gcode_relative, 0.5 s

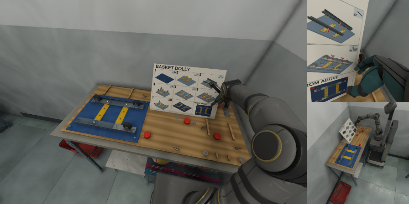R 550 -89 1015, 15 26 -95, 64 -76 -11, 43, tips 12 11 105, 20 67 105, 5 67 105. Base. Head 11 45. Camera 19 174 1495, 69 14 -71, 19 -98 0

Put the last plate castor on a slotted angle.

G91 G1 X77.6 Y-91.0 Z-24.6 A9.4 B-4.0 C-25.0 S42.9
